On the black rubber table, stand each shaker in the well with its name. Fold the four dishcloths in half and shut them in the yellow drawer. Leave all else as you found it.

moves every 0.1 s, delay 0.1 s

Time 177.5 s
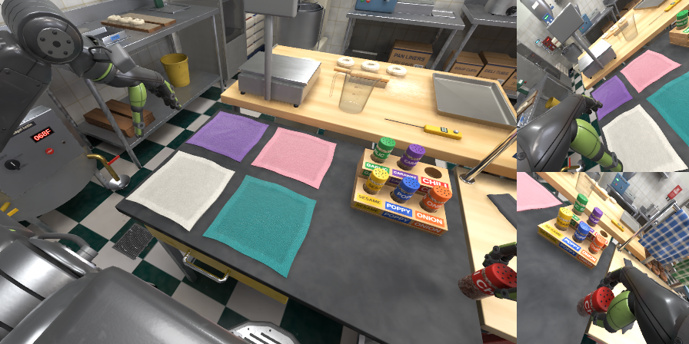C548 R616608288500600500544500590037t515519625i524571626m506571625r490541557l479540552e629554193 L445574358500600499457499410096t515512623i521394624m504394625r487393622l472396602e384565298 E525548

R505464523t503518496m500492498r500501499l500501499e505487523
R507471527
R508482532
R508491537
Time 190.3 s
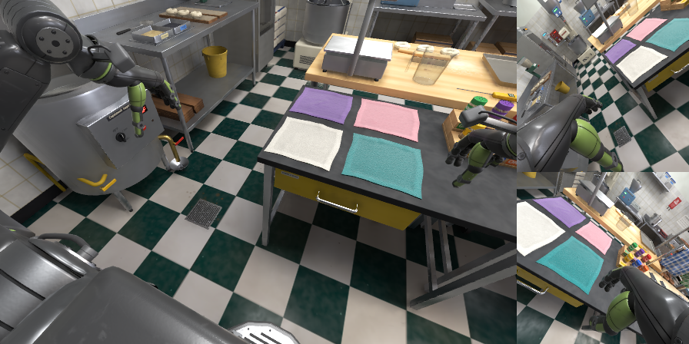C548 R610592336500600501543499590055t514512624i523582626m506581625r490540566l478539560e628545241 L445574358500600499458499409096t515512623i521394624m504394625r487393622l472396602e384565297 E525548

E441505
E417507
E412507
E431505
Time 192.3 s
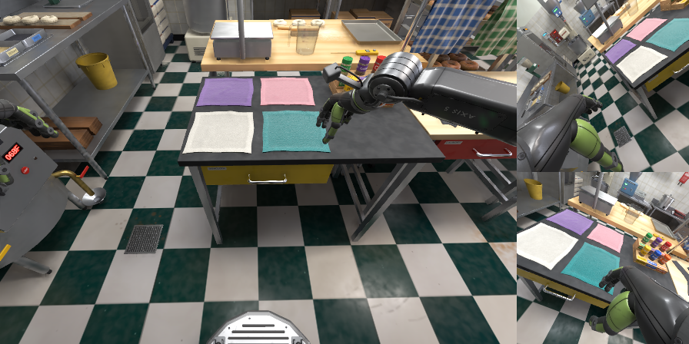C550 R540598367466594493507511599055t515512624i523582626m506581625r490540566l478539560e613550294 L398574323500600499499499400096t515512623i521394624m504394625r487393622l472396602e368565242 E500550

R456507478485511532500e499516502
R454503476482513535500e499515501
R454499475478515538500e499519500
R457493476473516539500e500519499
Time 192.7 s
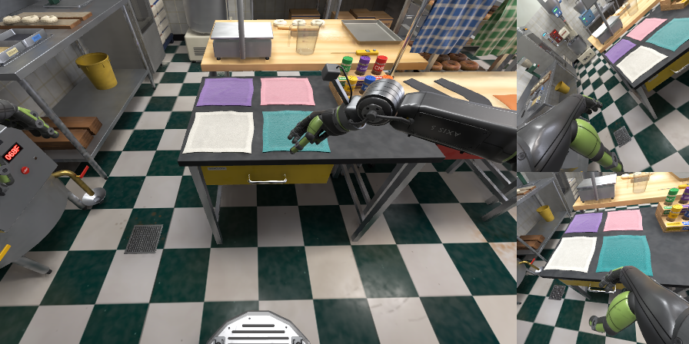C550 R518599357424563483512539591055t515512624i523582626m506581625r490540566l478539560e613556294 L398573323500600499499499400096t515512623i521394624m504394625r487393622l472396602e368565242 E500550

R461489477468518540500e499520499
R466487480464519541500e499523498
R472483484461520542500
R480483489457521542500
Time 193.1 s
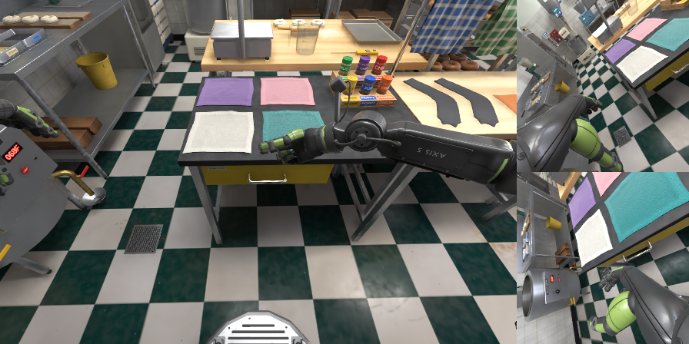C550 R501592349400500492496581558055t515512624i523582626m506581625r490540566l478539560e613566293 L398573323500600499499499400096t515512623i521394624m504394625r487393622l472396602e368565242 E500550

R487482495454521542500
R492482502451521544500
R498482509450521546500
R504483515451521548500e491530496
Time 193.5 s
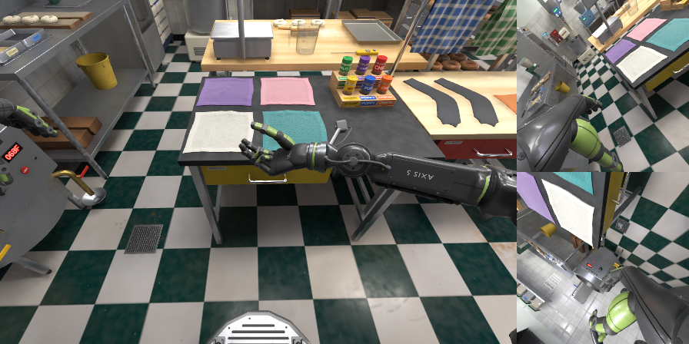C550 R496582350423452542448586503055t515512624i523582626m506581625r490540566l478539560e611574292 L398573323500600499499499400096t515512623i521394624m504394625r487393622l472396602e368564242 E500550

R510487520452521549500e489530497
R515493521454520549500e487527498
R518502520456520548500e486525499
R521511517458520547500e486524498
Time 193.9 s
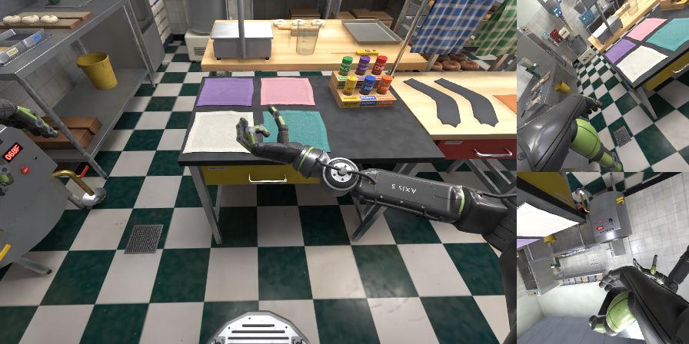C550 R502579361478466591404521485055t515512624i523582626m506581625r490540566l478539560e606586291 L398573323500600499499499400096t515512623i521394624m504394625r487393622l472396602e368565242 E500550

R521520511460520545500e486524497
R520526506462520543500e486523496
R519531500464520541500e487521495
R517533495467520538500e487519495
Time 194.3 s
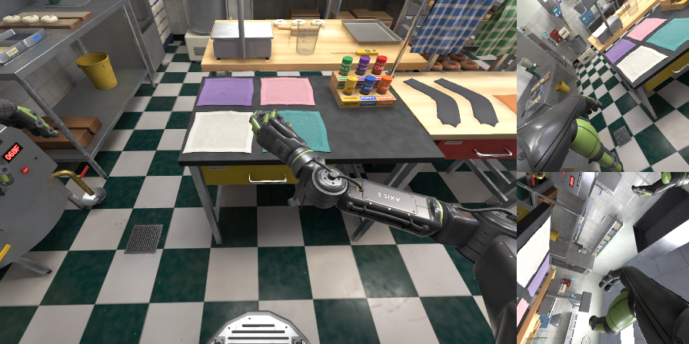C550 R512591366511524596412457521055t515512624i523582626m506581625r490540566l478539560e601596289 L398573323500600499499499400096t515512623i521394624m504394625r487393622l472396602e368565242 E500550

R514534490470520534500e487518495
R513534486472521530500e488517494
R511531484474520527500e488515494
R508528482477518523500e489514495
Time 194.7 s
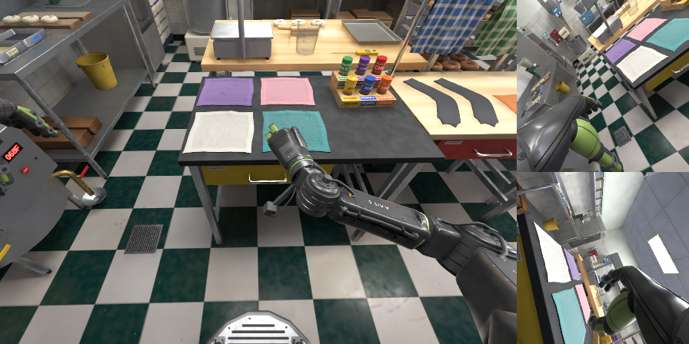C550 R518608361513570570452442566055t515512624i523582626m506581625r490540566l478539560e596603287 L398573323500600499499499400096t515512623i521394624m504394625r487393622l472396602e368565242 E500550

R507525482481517519500e491512495
R506521482483515516500e492510495
R505516484486513512500e493508496
R503513486489511509500e494506498
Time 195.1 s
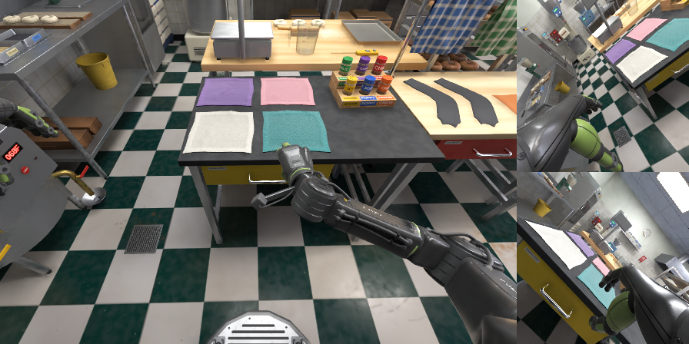C550 R520620352503590543488458590055t515512624i523582626m506581625r490540566l478539560e593607284 L398573323500600499499499400096t515512623i521394624m504394625r487393622l472396602e368564242 E500550

R502509489492508507500
R502506493495505504500
R502502496497502502500
hold
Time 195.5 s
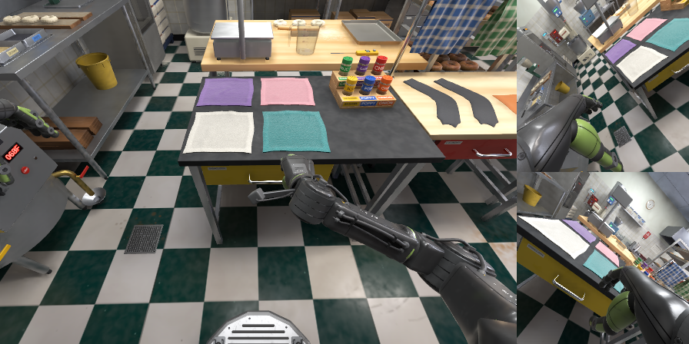C550 R521624348500594535499465594055t515512624i523582626m506581625r490540566l478539560e592609283 L398573323500600499499499400096t515512623i521394624m504394625r487393622l472396602e368565242 E500550

R501499499500500500500
hold
hold
hold
R497507507502500500500t500502500i500498500m500499500
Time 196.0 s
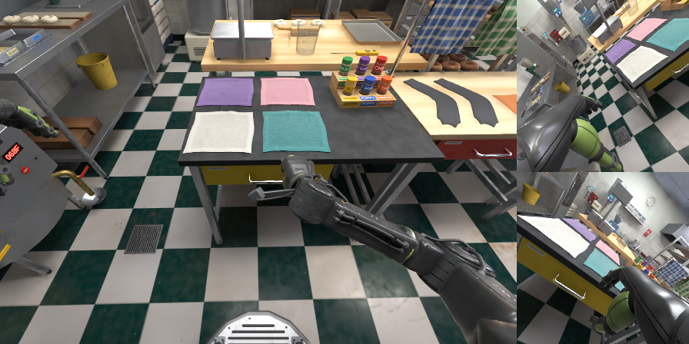C550 R521624348500594534499466594055t515512624i523582626m506581625r490540566l478539560e591609283 L398573323500600499499499400096t515512623i521394624m504394625r487393622l472396602e368565242 E500550

R493516515503500500500t501505500m500498500l500500499
R490524521504500500500t500503500i500497499m500497500l501500500
R488527524505500500500t500505500l501500499
R488529525505500500500t500502500i500497500m500497500l501500500e484506503
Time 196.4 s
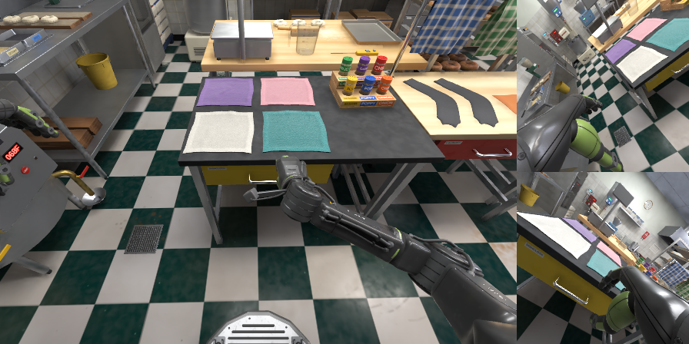C550 R516633357500592539499461592048t515516624i523579625m506579625r490540566l479539559e586612283 L398573323500600499499499400096t515512623i521394624m504394625r487393622l472396602e368565242 E500550

R488529526505500500500t500505499l500500499e483505504
R490529525505500501500t500501500i500497500m500497500l500500501e482505504
R492529523505500501500t500506499m500497499l500500499e483505503
R495527519t500499500i501500500m501500500l500500501
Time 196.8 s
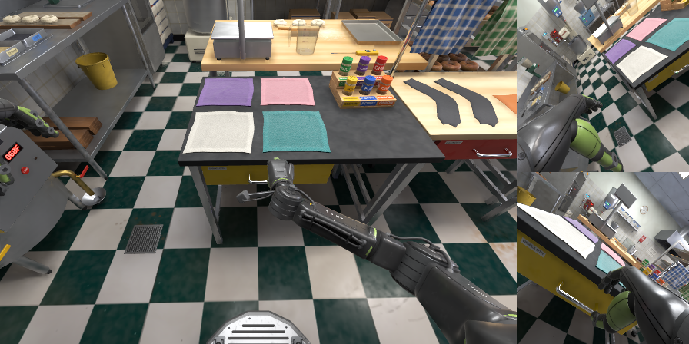C550 R511646368500590545499455589041t515520624i523576625m506575625r490540566l479539559e579614285 L398573323500600499499499400096t515512623i521394624m504394625r487393622l472396602e368564242 E500550

R498524515i501500500m500500501
R500521511
R501517509i500499500
R501509505m500500499
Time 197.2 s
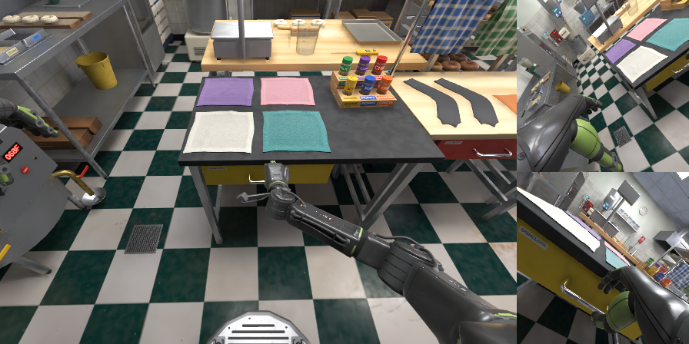C550 R511656374500589545499455589042t515518624i524576625m506575626r490540566l479539560e575615285 L398573323500600499499499400096t515512623i521394624m504394625r487393622l472396602e368564242 E500550

R501502501
hold
hold
R500502502t500502500i500499500m500499500l500500499
R500507505t501507500i499496500m500497500r500500499l500500498
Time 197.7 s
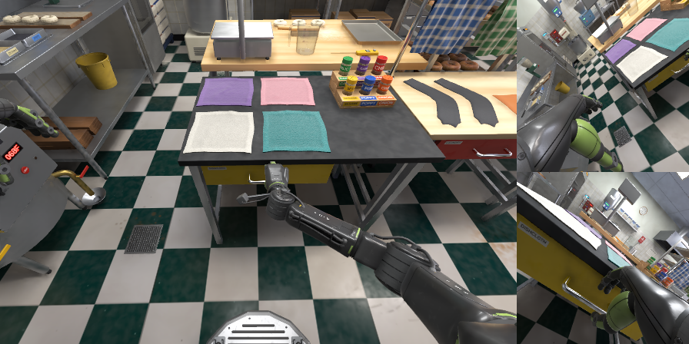C550 R511657375500589545499455589042t515518624i524575625m506575625r490540566l479539560e574615285 L398573323500600499499499400096t515512623i521394624m504394625r487393622l472396602e368564242 E500550

R500510507t500504500i500495500m500496500r499500500l500500499
R500512507t500504500i500496500m500496500r500500501l500500501
R500512507t499500500i500499500m500499500r500500501l500500501
R501513507t500507499i499497500m500499500r500500499l500500499
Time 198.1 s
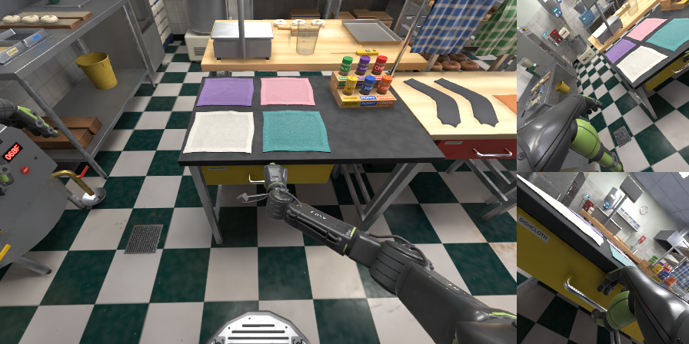C550 R510662378499589546499454589032t515523624i524570625m506570625r490540566l478539559e570616286 L398573323500600499499499400096t515512623i521394624m504394625r487393622l472396602e368564242 E500550

R502514509t501513498i499494499m500496499r500500497l501500497
R502516510t501516496i499492498m500494498r500500497
R503514511t500495501i501502500m500503501r500500501l500500501
R501508507i501505501l500500502
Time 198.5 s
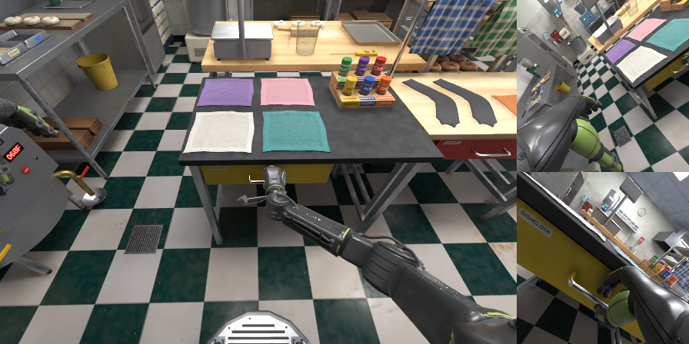C550 R510667381500589546499454589014t516536622i523563624m506565623r490540563l479539557e567616287 L398573323500600499499499400096t515512623i521394624m504394625r487393622l472396602e368564243 E500550

R501502502t499488502
Rt500496501m501507502r500500501e499496505
R502501503m501506501
Rm501506501
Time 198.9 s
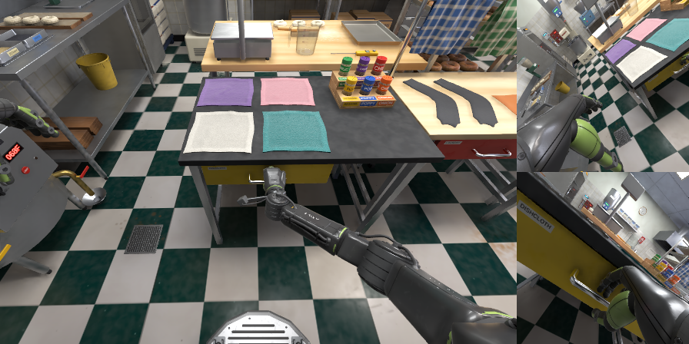C550 R510668381500588547499453588029t515524624i524569625m506566625r490540566l479539559e566616288 L398573323500600499499499400096t515512623i521394624m504394625r487393622l472396602e368564243 E500550

Rt500506500i500495500m500498501
Rm500497501
Rt500506500i500495500m500496500
Rt500505500i500495500m500495500
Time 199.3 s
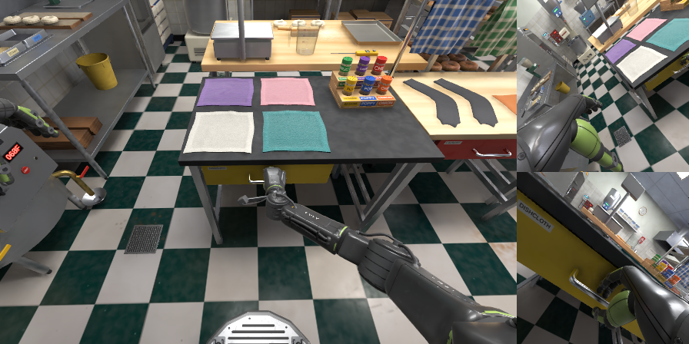C550 R510669381500589546499454589020t515529624i524565625m506563625r490540566l479539559e566615288 L398573323500600499499499400096t515512623i521394624m504394625r487393622l472396602e368564243 E500550

Rt500504500i500495500m500495500
Rt500505500i500495500m500495500
Rt500505500i500495500m500495500
Rt500505500i500495500m500495500
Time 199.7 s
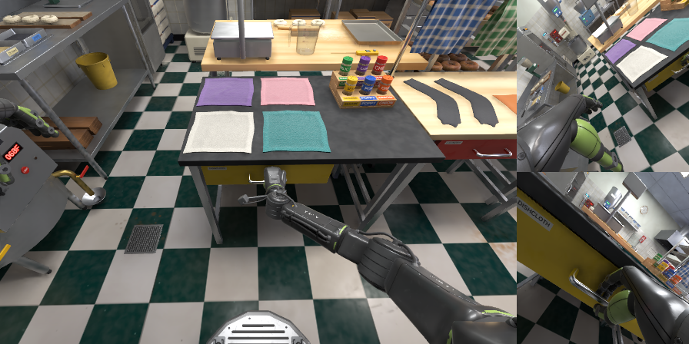C550 R510669381500589545499455589008t515535625i524559625m506556625r490540566l479539559e566615288 L398573323500600499499499400096t515512623i521394624m504394625r487393622l472396602e368564242 E500550

Rt500505500i500495500m500495500
Rt499500500i500494500
Rt500507498i499497499m500497499
Rt502522491i498492496m499492495r500500498l500500498
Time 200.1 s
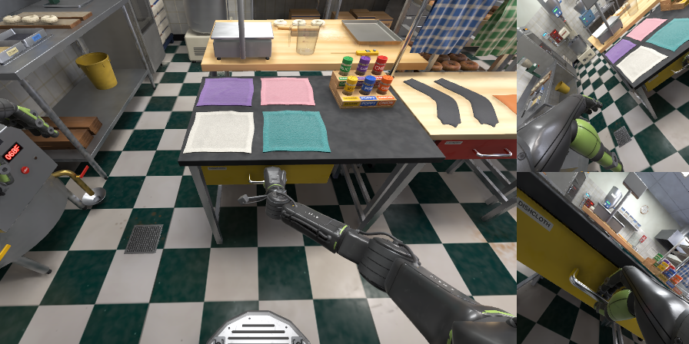C550 R510669381500589545499455589001t515537625i524553626m506552626r490540566l479539559e566615288 L398573323500600499499499400096t515512623i521394624m504394625r487393622l472396602e368564242 E500550

Rt504534483i496486492m499486491r500500497
Rt505535481i496484492m499485490r500500497l501500497
Rt504532482r500500497
R500494499r500500497l501501498
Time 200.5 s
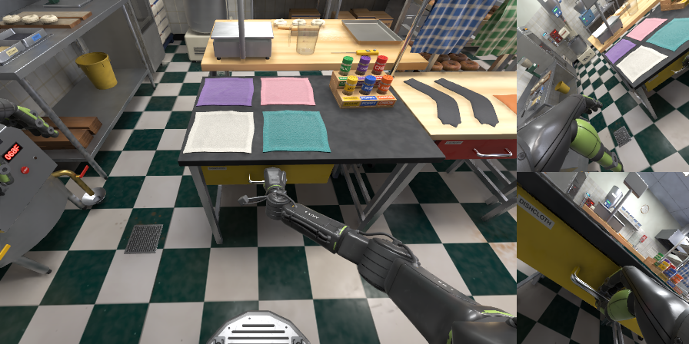C550 R510670381500589545499455589000t516543623i523551624m505548623r490540563l479539556e566615287 L398573323500600499499499400096t515512623i521394624m504394625r487393622l472396602e369564242 E500550

R500494496r500500497l501501498
R500494492t504531483r500500497l500500498
R500494487l500500498
R500494482r500501497l500500498
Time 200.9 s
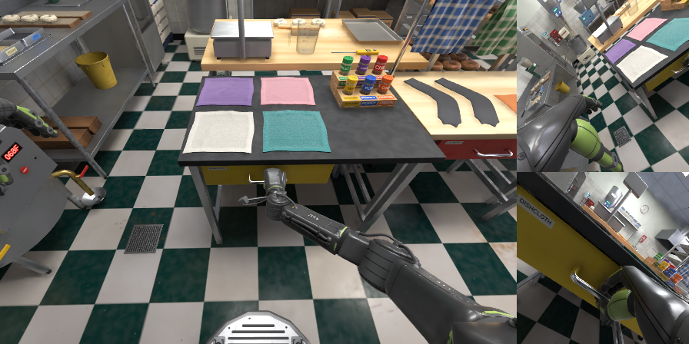C550 R510670379500589545499455589000t516544622i524553625m505549624r490540559l479540554e567616285 L398573323500600499499499400096t515512623i521394624m504394625r487393622l472396602e369565241 E500550

R500494477
R500494474
R500494471t504530483m500486491r499501499l500501499
R500494470
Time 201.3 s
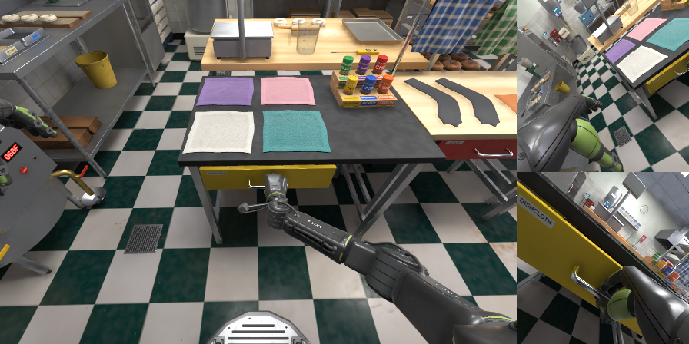C550 R510670371500589545499455589000t516544622i524553625m505549624r491541557l479540552e571619280 L398573322500600499499499400096t515512623i521394624m504394625r487393622l472396602e369565241 E500550

R499495469
R499495469r500502499l500501499
R499495469
R499495469
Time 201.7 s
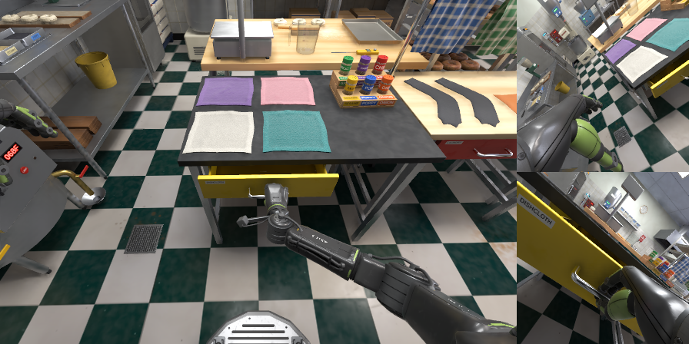C550 R511670361500589545499455589000t516545622i524553625m505549624r490543556l478541551e575622273 L398573322500600499499499400096t515512623i521394624m504394625r487393622l472396602e368565241 E500550

R499495469
R499495469
R499495468
R499495468
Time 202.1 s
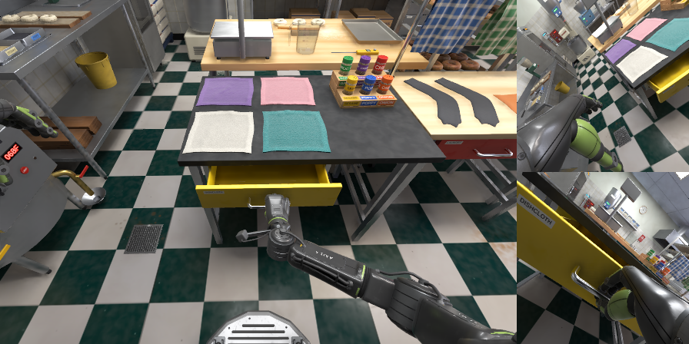C550 R511670350500589545500455589000t516545622i524553625m505549624r490543556l478542551e578624267 L398573323500600499499499400096t515512623i521394624m504394625r487393622l472396602e368565241 E500550

R498496468
R498496469
R498496470500499500500
R498496472
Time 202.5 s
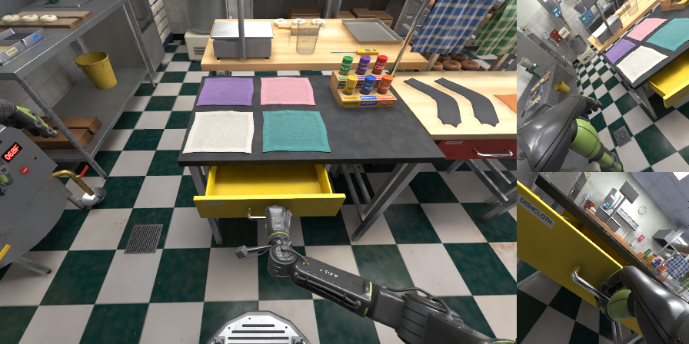C550 R511670340500589546500454589000t516545622i524553625m505549624r490543556l478542551e581626261 L398573323500600499499499400096t515512623i521394624m504394625r487393622l472396602e368565242 E500550

R498496475
R498496478
R498496484
hold
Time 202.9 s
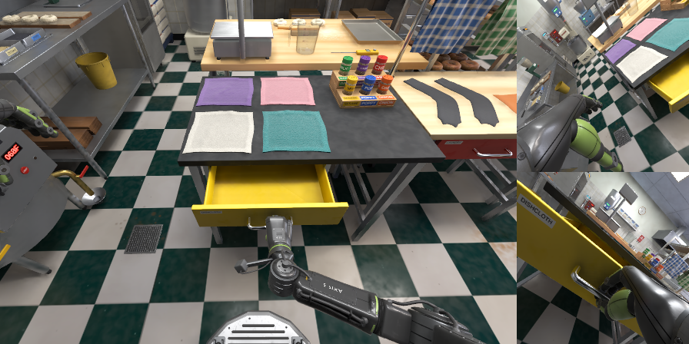C550 R511670332500589546499454589000t516545622i524553625m505549624r490543556l478542551e582626257 L398573323500600499499499400096t515512623i521394624m504394625r487393622l472396602e368565242 E500550

hold
hold
R498496492
R498496490
R498496488
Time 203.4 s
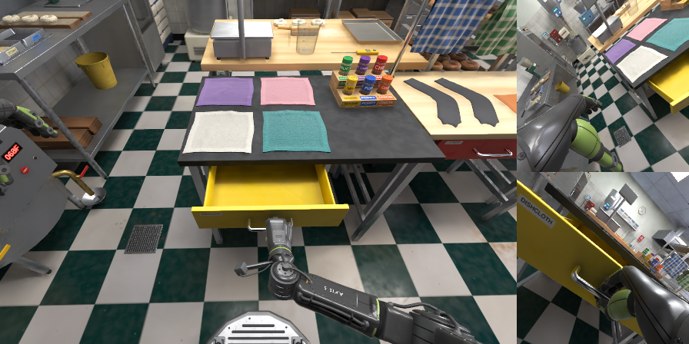C550 R511670332500589546499454589000t516545622i524553625m505549624r490543556l478542551e582626256 L398573323500600499499499400096t515512623i521394624m504394625r487393622l472396602e368565242 E500550

R498496487
R498495487
R498495487
R498495488
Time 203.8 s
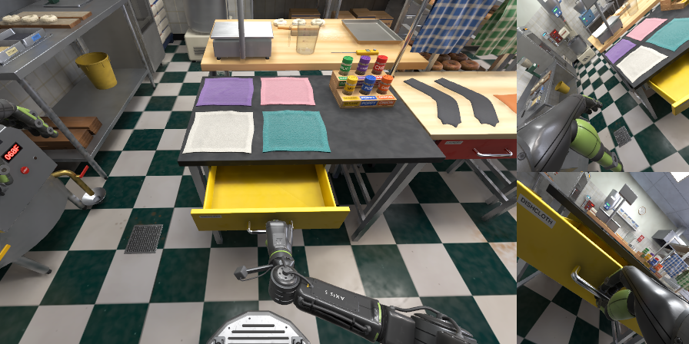C550 R511670329500589545499455589000t516545622i524553625m505549624r490543556l478542551e583627255 L398573323500600499499499400096t515512623i521394624m504394625r487393622l472396602e368565242 E500550

R498495488
R498495488
R498495487
R498495487
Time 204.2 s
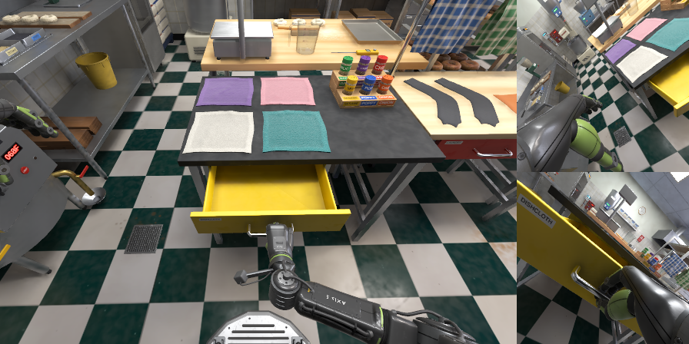C550 R511670327500589546499454589000t516545622i524553625m505549624r490543556l478542551e583627253 L398573323500600499499499400096t515512623i521394624m504394625r487393622l472396602e368565242 E500550

R497495487
R497495488
R498495488
R498495487e503499498
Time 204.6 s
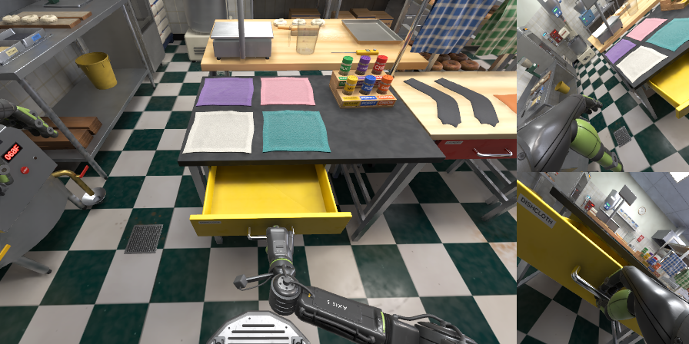C550 R511670324500589546499454589000t516545622i524553625m505549624r490543556l478542551e583627251 L398573323500600499499499400096t515512623i521394624m504394625r487393622l472396602e368565242 E500550

R497495487
R497495488
R498495488
R498495487500499501500
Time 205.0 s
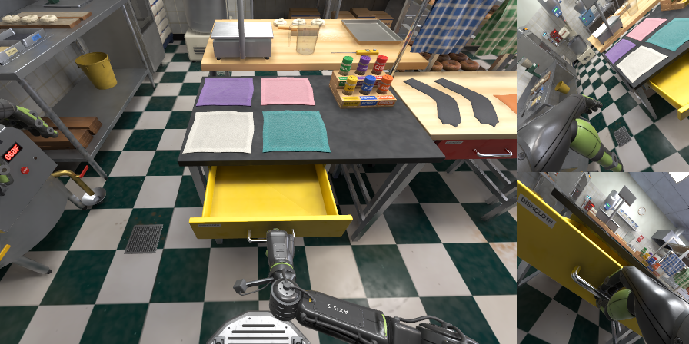C550 R511670322500589546499454589000t516545622i524553625m505549624r490543556l478542551e584627251 L398573323500600499499499400096t515512623i521394624m504394625r487393622l472396602e368565242 E500550

R498495487
R497495487
R497495487
R498495487
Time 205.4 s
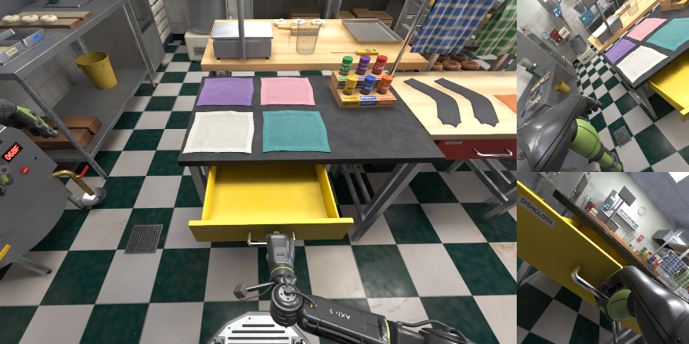C550 R511670319500589546499454589000t516545622i524553625m505549624r490543556l478542551e585627249 L398573323500600499499499400096t515512623i521394624m504394625r487393622l472396602e368565242 E500550

R498495487
R497495487
R497495487
R498495487
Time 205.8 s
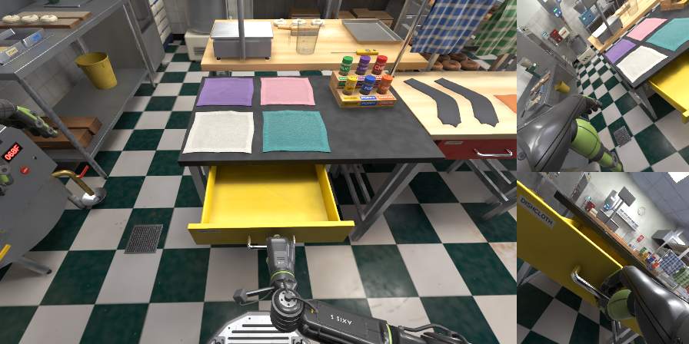C550 R512670317500589546499454589000t516545622i524553625m505549624r490543556l478542551e585627248 L398573323500600499499499400096t515512623i521394624m504394625r487393622l472396602e368565242 E500550

R498494487
R497494488
R497495488
R497494487
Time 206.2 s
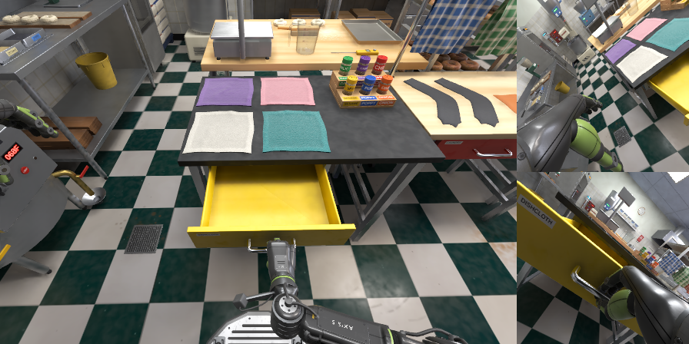C550 R512670315500589546499454589000t516545622i524553625m505549624r490543556l478542551e585627246 L398573323500600499499499400096t515512623i521394624m504394625r487393622l472396602e368565242 E500550

R497494486
R497494487
R497494488
R497494488
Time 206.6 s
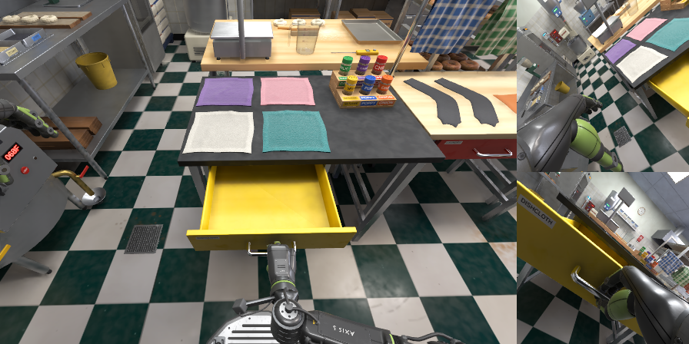C550 R512670312500589546499454589000t516545622i524553625m505549624r490543556l478542551e586627245 L398573323500600499499499400096t515512623i521394624m504394625r487393622l472396602e368565242 E500550

R497494487
R498494487
R497494487
R497494487
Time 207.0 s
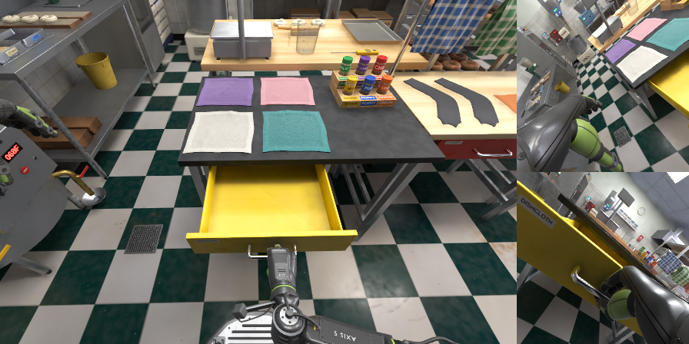C550 R512670309500589546499454589000t516545622i524553625m505549624r490543556l478542551e586627243 L398573323500600499499499400096t515512623i521394624m504394625r487393622l472396602e368565242 E500550

R497494487e501500498
R497494488
hold
hold
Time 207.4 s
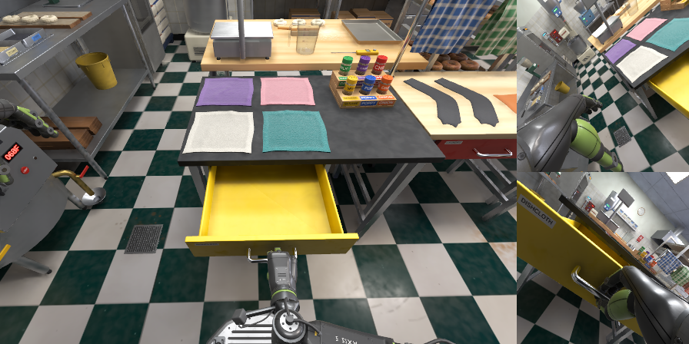C550 R512670307500589546499454589000t516545622i524553625m505549624r490543556l478542551e586627243 L398573323500600499499499400096t515512623i521394624m504394625r487393622l472396602e368565242 E500550

hold
R501499499500500500500
hold
hold
hold
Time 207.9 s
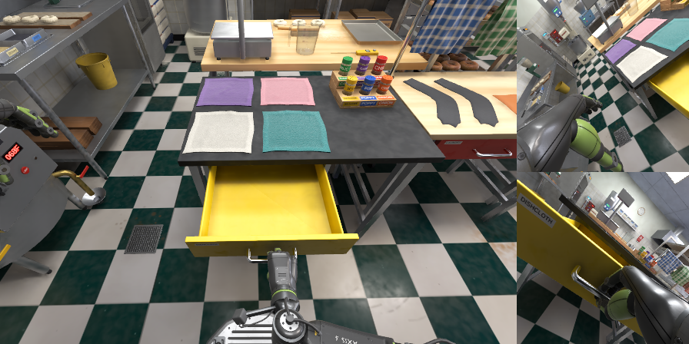C550 R512671308500589546499454589000t516545622i524552625m505548623r490543556l478542551e587627244 L398573323500600499499499400096t515512623i521394624m504394625r487393622l472396602e368565243 E500550

R501499500
hold
hold
Rm499489493
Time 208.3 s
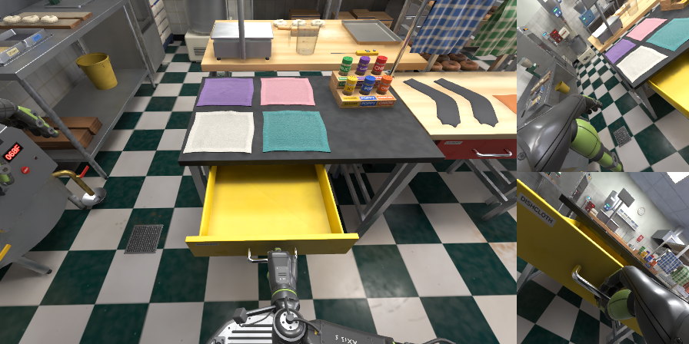C550 R512671308500589546499454589000t516546622i524552625m505547622r490543556l478542551e587627244 L398573323500600499499499400096t515512623i521394624m504394625r487393622l472396602e368564243 E500550

Rt502521488i497488495m500492495
R501498499t500507497i499497499m499498499
Rt499498500i500502501m499502501
Rt499496499i501504500m499504500
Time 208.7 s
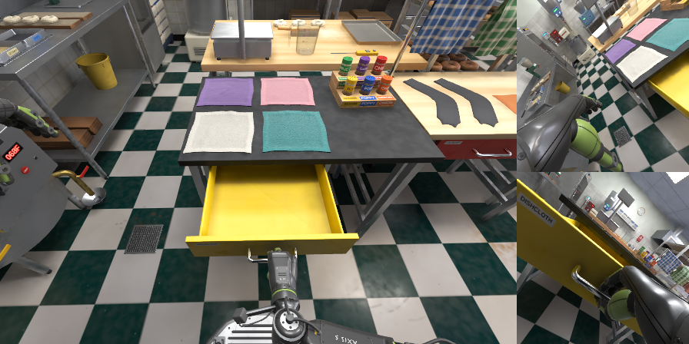C550 R512671308500589546499454589000t516544622i524554625m505548623r490543556l478542551e587627244 L398573323500600499499499400096t515512623i521394624m504394625r487393622l472396602e368564243 E500550

Rt500494499i501506500m499506500
Rt499485501i500512500m500515502r500498504l500499504
Rt499484502m501517502r500499503l500499503
Rt499489502m501512502r500498506l501498505
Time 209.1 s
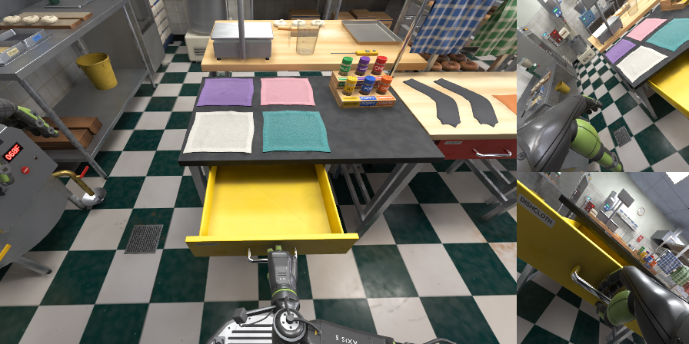C550 R512670308500589546499454589017t515531623i524565625m504561624r490542559l478541553e587627244 L398573323500600499499499400096t515512623i521394624m504394625r487393622l472396602e368564243 E500550

Rr500499504l500500503
Rt500499501m501504501r500500504l500500503
R500498500t500501501i499500500m502504501r500500502l500500502
R499490495r500500502
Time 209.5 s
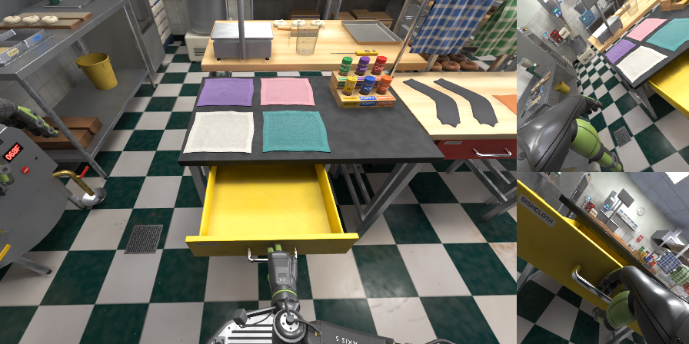C550 R512670308500589546499454589025t515527624i524567625m506566625r490541563l478540557e587627244 L398573323500600499499499400096t515512623i521394624m504394625r487393622l472396602e368564243 E500550

R498481489500499500500r500500502l501500501
R499478487499499500500m500500499r500500502l501500501
R501477491498500500500t500498500i500501500m500500499
R504475498493500500500r500499501l500499501
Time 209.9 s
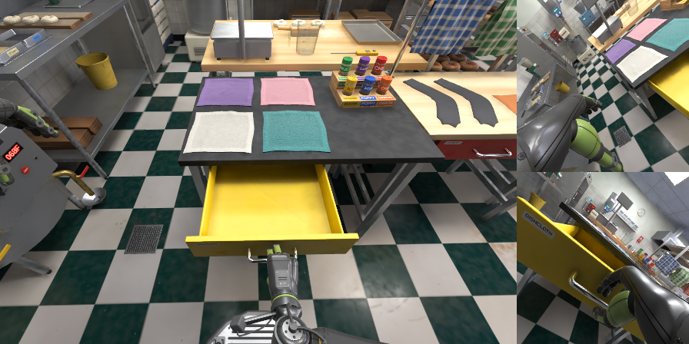C550 R511661304500589545499455589025t515527624i523567625m507568625r490541566l479540559e588626241 L398573323500600499499499400096t515512623i521394624m504394625r487393622l472396602e368564243 E500550

R507472504488500500500t500497500i500503500m500502500e503498511
R508470508486500500500e500499518
R508470509485500500500t500497500i500503500m500503501e496500520
R508470509485500500500e492501522
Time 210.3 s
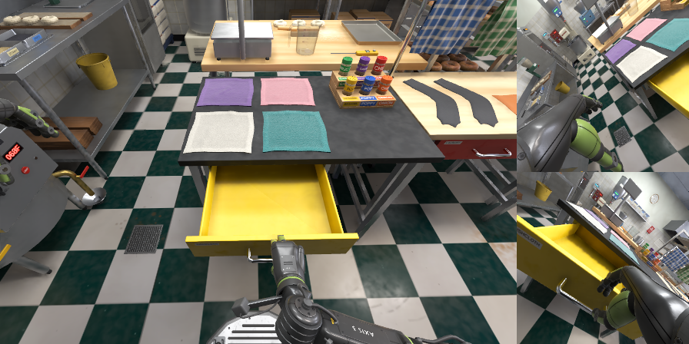C550 R514649306500596526499474596031t515524624i523570625m507570625r490540566l478539559e588626247 L398573323500600499499499400096t515512623i521394624m504394625r487393622l472396602e368564243 E500550

R509470510485499500500t500497500i500503500m500503500
R513473514487499500500
R518476519491498500500t500497500i500503500m500503500
R523478524494498500500t500497500
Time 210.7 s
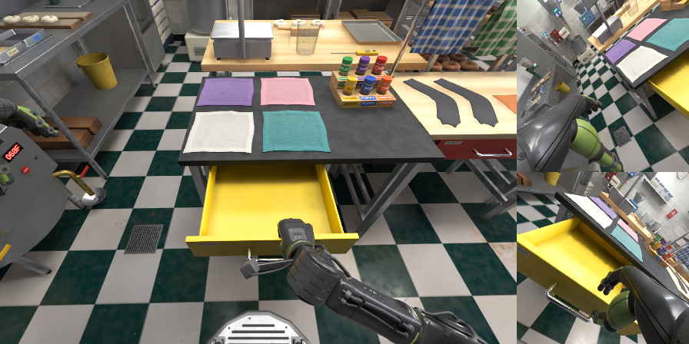C550 R520638311499600508497492600037t515521624i523573625m507573625r490540566l478539559e587625257 L398573323500600499499499400096t515512623i521394624m504394625r487393622l472396602e368564243 E500550

R526479528495497500500t500496500i500503500m500503500
R526481529496497499500
R526481529497497500500i500502500m499502500
R525483531498498500500
